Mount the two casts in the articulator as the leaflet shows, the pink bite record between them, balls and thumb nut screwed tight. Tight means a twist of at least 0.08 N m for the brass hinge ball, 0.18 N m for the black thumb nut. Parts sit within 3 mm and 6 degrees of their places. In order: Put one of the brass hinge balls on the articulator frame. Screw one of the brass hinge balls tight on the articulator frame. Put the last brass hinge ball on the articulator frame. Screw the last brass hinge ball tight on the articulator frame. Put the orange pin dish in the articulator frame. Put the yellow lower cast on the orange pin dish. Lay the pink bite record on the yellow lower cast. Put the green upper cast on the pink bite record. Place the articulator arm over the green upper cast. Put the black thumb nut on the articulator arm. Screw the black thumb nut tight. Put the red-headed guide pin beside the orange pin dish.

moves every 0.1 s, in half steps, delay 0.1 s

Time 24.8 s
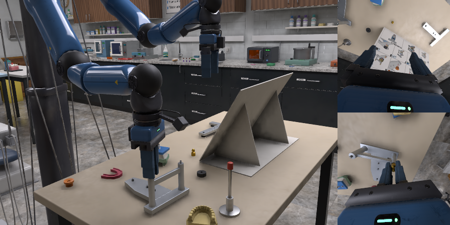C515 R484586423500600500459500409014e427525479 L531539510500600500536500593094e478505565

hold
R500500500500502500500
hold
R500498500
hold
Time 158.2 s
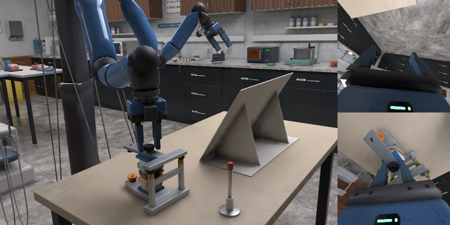C515 R482578444500600500590500543036e443533513 L568526662557582503461524589094e480536657

R500498500500390500500
R500500500500390500500
R500500500500392500500
R498500501500392500500
R498498501500390500500
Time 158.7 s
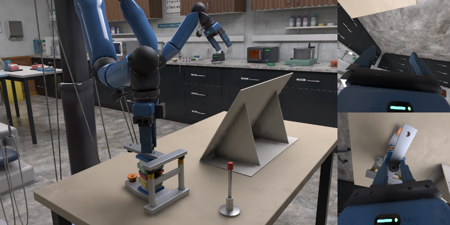C515 R482578444501600500509500600036e443533512 L568526662557582503461524589094e480536657

R500498500500390500500
R500500500500390500500
R500500500500390500500
R500500500500390500500
R500500500500398500464
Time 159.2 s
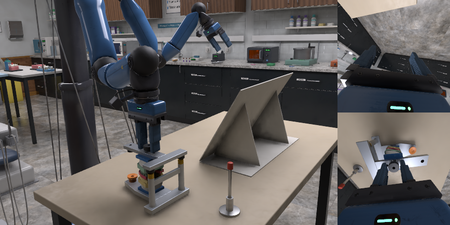C515 R482578444500600501418500557036e444532512 L568526662557582503461524589094e480536657

R498500501500434500500
R498498501500472500500
R500498500500492500500
hold
hold
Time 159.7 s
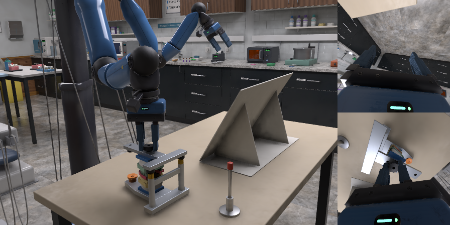C515 R482578444500600501400500508026e444532512 L568526662557582503461524589094e480536657

hold
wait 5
R500498500498542501500
R500500500498586501500
R500500500500600500500
R500502500500600500500
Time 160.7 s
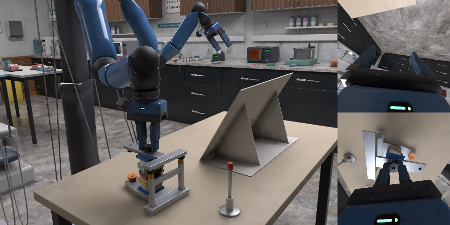C515 R482578444500600500412500548026e444532512 L568526662557582503461524589094e481536657

R500502500500602500500
R500502500500602500500
R500504500500602500500
R500504500500602500500
R500504500500602500500
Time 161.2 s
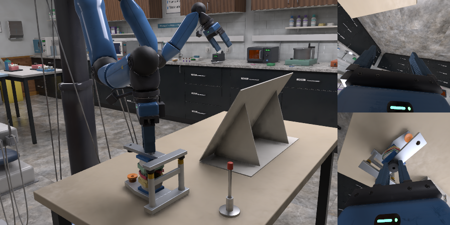C515 R482578444500600500490500599026e444532512 L568526662557582503461524589094e480536657

R500504500500602500500
R500504500500602500500
R500504500500602500500
R500504500500602500500
R500504500500600500500
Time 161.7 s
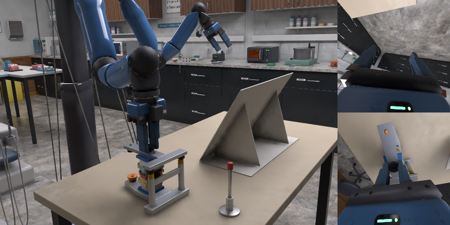C515 R482578444500600500576500565026e444532512 L568526662557582503461524589094e480536657

R500504500500600500500
R500504500500602500500
R500504500500602500500
R500504500500602500500
R500504500500602500500
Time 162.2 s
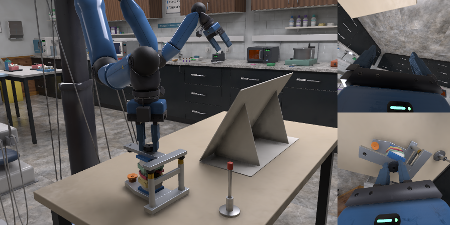C515 R482578444500600500597500474026e444532512 L568526662557582503461524589094e480536657

R500504500500602500500
R498504501500602500500
R498504501500602500500
R500504500500602500500
R500502500500600500500
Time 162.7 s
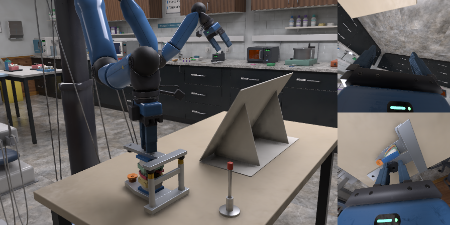C515 R482578444500600500533500405026e444532512 L568526662557582503461524589094e480536657

R500502500500600500500
R498502501500602500500
R498500501500602500500
R500500500500596500515
R500500500500564500510
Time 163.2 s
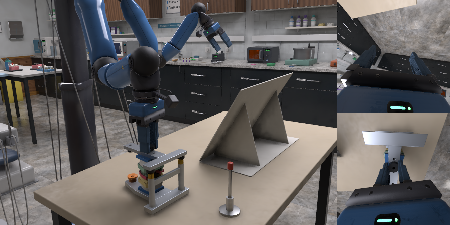C515 R482578444500600500441500419026e444532512 L568526662556582503461524589094e481536657

R500500500500528500500
hold
hold
R500498500500500500500
hold
hold
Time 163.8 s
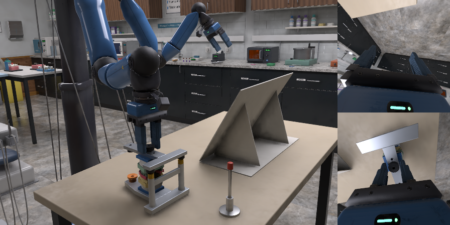C515 R482578444500600500425500433036e444532512 L568526662557582503461524589094e481536657

hold
R498500501500450500500
R500500500500400500500
R500498500500384500500
R500498500500382500500
R500498500500382500500
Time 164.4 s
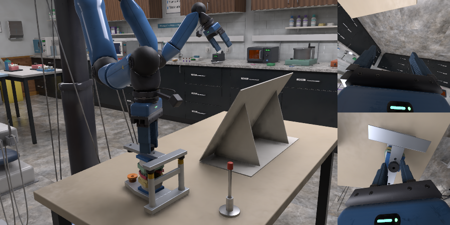C515 R482578444500600500476500403036e444532512 L568526662557582503461524589094e481536657

R500500500500382500500
R500500500500384500500
R498500501500384500500
R498498501500382500500
R500498500500382500500
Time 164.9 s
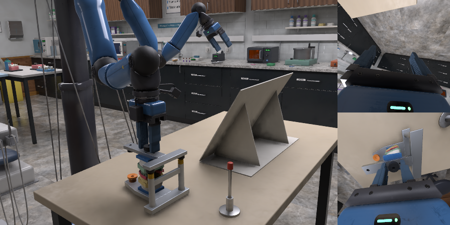C515 R482578444500600499577500436036e444533513 L568526662557582503461524589094e480536657

R500500500500382500500
R500500500500382500500
R500500500501382502500
R500500500501382502500
R500500500500382500500
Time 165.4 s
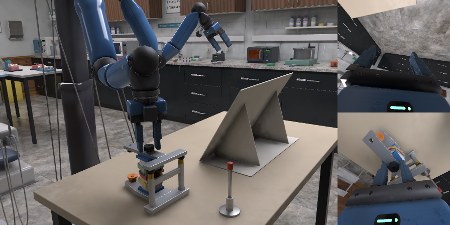C515 R482578444500600500591500542036e443533513 L568526662557582503461524589094e480536657

R500498500500384500500
R500498500500384500500
R500500500500382500500
R498500501500382500500
R498500501500382500500
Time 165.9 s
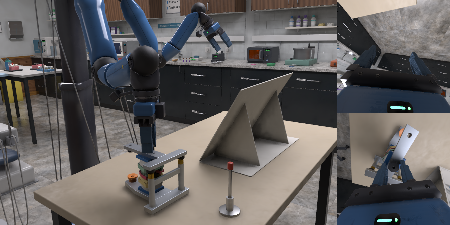C515 R482578444500600500502500600036e443533512 L568526662557582503461524589094e480536657

R500500500500382500500
R500500500500382500500
R500498500500382500500
R500498500500390500464
R500500500500428500500
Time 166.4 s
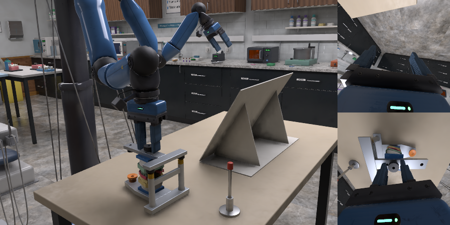C515 R482578444500600501411500545036e444532512 L568526662557582503461524589094e480536657

R500500500500470500500
R500498500500492500500
hold
hold
hold
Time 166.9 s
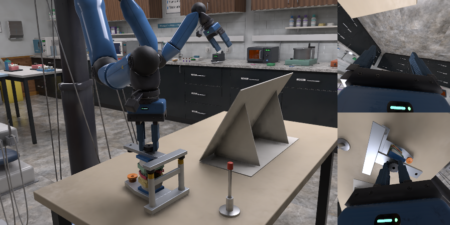C515 R482578444500600501401500513026e444532512 L568526662557582503461524589094e480536657

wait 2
R498500501500546500500
R498502501500592500500
R500502500500606500500
R500504500500608500500
R500504500500608500500
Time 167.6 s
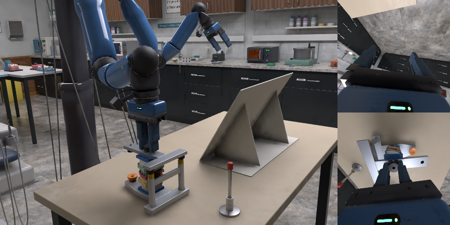C515 R482578444501600500429500570026e444532512 L568526662557582503461524589094e480536657

R500506500500608500500
R500506500500610500500
R500506500500610500500
R500506500500608500500
R500506500500608500500
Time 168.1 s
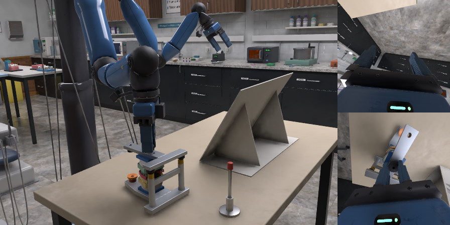C515 R482578444501600500524500597026e443532512 L568526662557582503461524589094e480536657

R500506500500608500500
R500506500500608500500
R500506500500608500500
R500506500500610500500
R500506500500608500500
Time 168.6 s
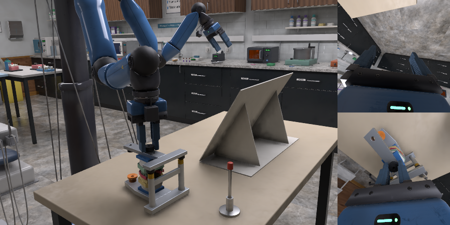C515 R482578444500600499596500529026e444533512 L568526662557582503461524589094e480536657

R500506500500608500500
R500506500500608500500
R498506501500610500500
R498506501500608500500
R500506500500608500500
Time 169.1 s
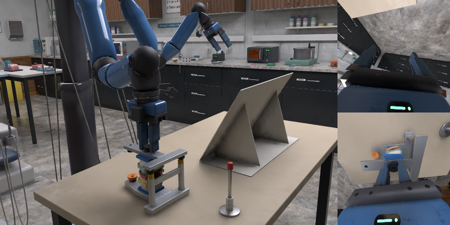C515 R482578444500600499573500432026e444532512 L568526662557582503461524589094e480536657

R500506500500608500500
R498506501500610500500
R498504501500610500500
R498504501500610500500
R500502500500608500500
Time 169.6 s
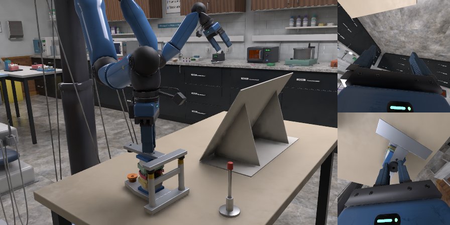C515 R482578444500600500479500402026e444532512 L568526662557582503461524589094e480536657

R498502501500602500515
R498502501500568500510
R498502501500530500500
hold
hold
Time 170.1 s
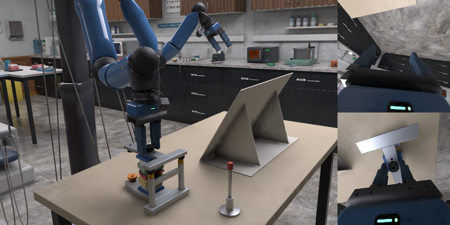C515 R482578444500600501425500433036e444532512 L568526662557582503461524589094e481536657

hold
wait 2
R500498500500450500500
R500498500500402500500
R500498500500384500500
R500498500500382500500
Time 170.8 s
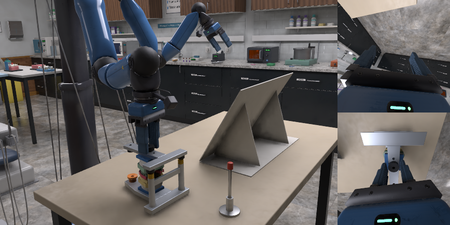C515 R482578444500600500454500411036e444532512 L568526662557582503461524589094e481536657

R500500500500382500500
R500500500500384500500
R500500500500384500500
R500498500500384500500
R500498500500382500500
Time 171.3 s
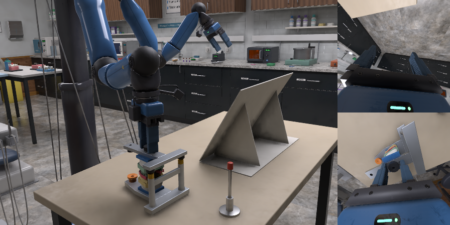C515 R482578444500600499560500420036e444533513 L568526662557582503461524589094e481536657

R500500500500382500500
R500500500500384500500
R498500501501384502500
R498500501501384502500
R500500500500382500500
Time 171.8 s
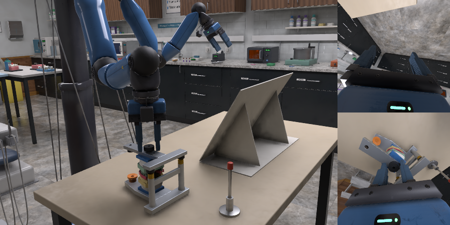C515 R482578444500600499598500518036e443533513 L568526662557582503461524589094e480536657

R500498500502382499500
R500498500500384500500
R500500500500384500500
R500500500500382500500
R500498500500382500500
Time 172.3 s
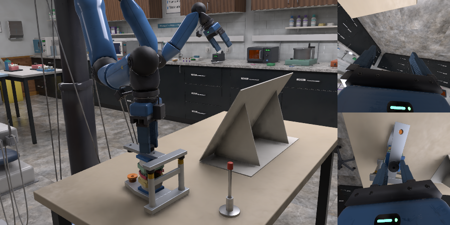C515 R482578444501600500527500596036e443533512 L568526662557582503461524589094e480536657

R500500500500384500500
R500500500500384500500
R500500500500382500500
R498500501500382500500
R498498501500390500464
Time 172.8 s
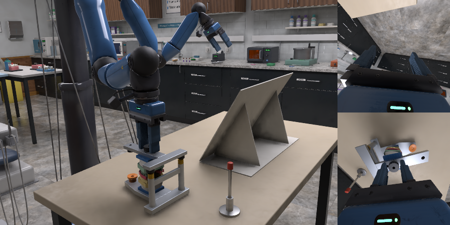C515 R482578444500600501425500566036e444532512 L568526662557582503461524589094e480536657

R500498500500428500500
R500500500500470500500
R500500500500492500500
hold
hold
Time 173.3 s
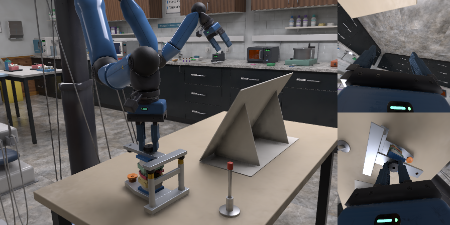C515 R482578444500600501401500516025e444532512 L568526662557582503461524589094e480536657

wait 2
R500500500500544500500
R500502500498590501500
R500502500498606501500
R500504500500606500500
R500504500500606500500
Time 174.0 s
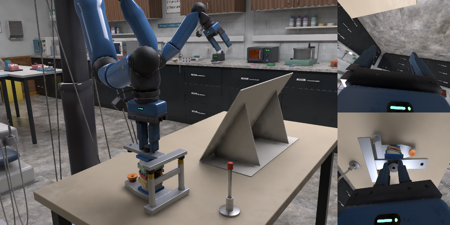C515 R482578444500600501423500564025e444532512 L568526662557582503461524589094e480536657

R500506500498608501500
R500506500498608501500
R500508500500606500500
R500508500500606500500
R500508500500608500500
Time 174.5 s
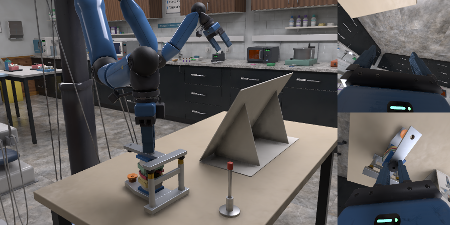C515 R482578444501600500514500599025e444532512 L568526662557582503461524589094e480536657

R500508500500606500500
R500508500500606500500
R500508500501606502500
R500508500501608502500
R500508500501608502500
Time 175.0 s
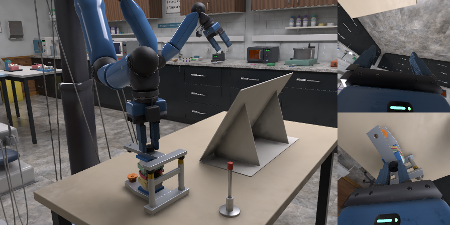C515 R482578444501600500592499540025e443533512 L568526662557582502461524589094e480536657

R500508500501608502500
R500508500501606502500
R500508500501608502500
R500508500501608502500
R500508500503606501500
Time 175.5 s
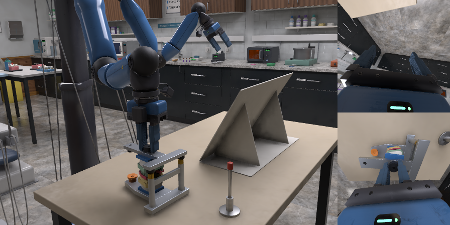C515 R482578444500600499582499443025e443533513 L568526662557582502461524589094e480536657

R500508500503600501500
R500508500500592500500
R500508500500586500500
R500506500500580500500
R499506498500572500500
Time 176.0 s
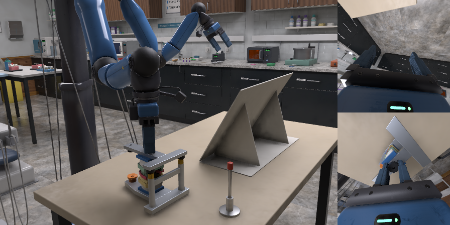C515 R482578444500600499508499400028e444533513 L568526662557582503461524589094e480536657

R499504498500564500500
R497504499500554500500
R499504498500546500500
R500502500500532500500
R500502500500518500500
